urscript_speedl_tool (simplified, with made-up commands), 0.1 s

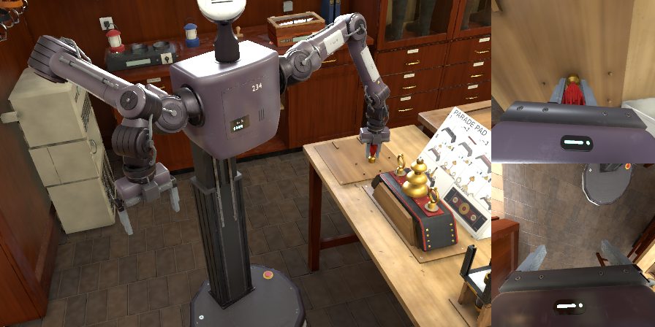R -265 653 753, 0 100 0, 81 0 59, 110. L 457 1025 1500, 0 100 0, 100 0 -4, 28. Base. Camera 1061, -4 57 82, 100 7 0

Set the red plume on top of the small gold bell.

right: speedl(in_tool([0.000, 0.000, 0.000, 0.00, 0.00, 0.00]), a=5)
right: rq_move(0)
left: speedl(in_tool([-0.003, -0.001, -0.053, 0.00, 0.00, 0.00]), a=5)
left: rq_move(254)
set_base([0.000, 0.000, 0.00])
